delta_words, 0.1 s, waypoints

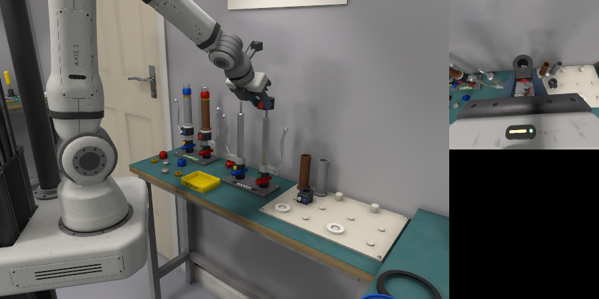R 107 210 950, 47 70 55, 76 0 -65, 33. Camera 499, 0 35 94, 100 0 0

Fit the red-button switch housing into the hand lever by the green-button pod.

R down 32 tipaway 1 ccw 1 close 10
